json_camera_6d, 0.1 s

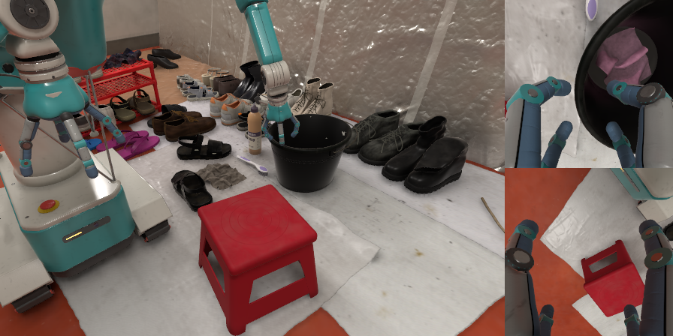R -290 -26 515, 2 82 57, 75 -39 54, 126, tips 0 -73 123, 72 0 123, 0 72 123, -72 0 123. L 95 -108 1032, 14 74 65, 0 -66 75, 57, tips 0 34 123, 34 0 123, 0 -36 123, -38 0 123. Camera 740, -2 -83 -56
{"right": {"position": [-0.290, -0.026, 0.515], "rotation": [-0.661, -0.417, 0.624, 0.750, -0.387, 0.536], "gripper": 0.126, "thumb": [0.000, -0.073, 0.123], "index": [0.072, 0.000, 0.123], "middle": [0.000, 0.072, 0.123], "ring": [-0.072, 0.000, 0.123]}, "left": {"position": [0.095, -0.108, 1.032], "rotation": [-0.990, 0.109, 0.089, -0.005, -0.661, 0.751], "gripper": 0.057, "thumb": [0.000, 0.034, 0.123], "index": [0.034, 0.000, 0.123], "middle": [0.000, -0.036, 0.123], "ring": [-0.038, 0.000, 0.123]}}

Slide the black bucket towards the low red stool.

{"right": {"position": [-0.290, -0.026, 0.515], "rotation": [-0.661, -0.417, 0.624, 0.750, -0.388, 0.536], "gripper": 0.126, "thumb": [0.000, -0.073, 0.123], "index": [0.072, 0.000, 0.123], "middle": [0.000, 0.072, 0.123], "ring": [-0.072, 0.000, 0.123]}, "left": {"position": [0.094, -0.103, 1.035], "rotation": [-0.990, 0.109, 0.089, -0.005, -0.661, 0.751], "gripper": 0.049, "thumb": [0.000, 0.029, 0.123], "index": [0.029, 0.000, 0.123], "middle": [0.000, -0.031, 0.123], "ring": [-0.033, 0.000, 0.123]}}
